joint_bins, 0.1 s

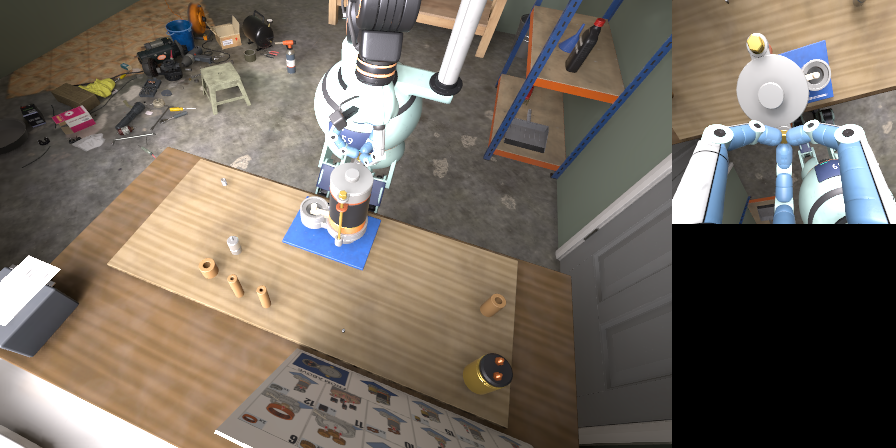R joints -18 -3 126 -7 41 159, 342 105 1013, 13 1 -99, -71 -70 -10, 7, tips 0 -11 132, 10 6 131, -10 6 132. Torso joints 251. Base. Camera 782 206 1438, -54 -17 -82, -36 93 4

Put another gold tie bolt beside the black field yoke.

128 128 128 127 129 87 29 128 128 128 128 128 128 128 128 128 128 128 128 128
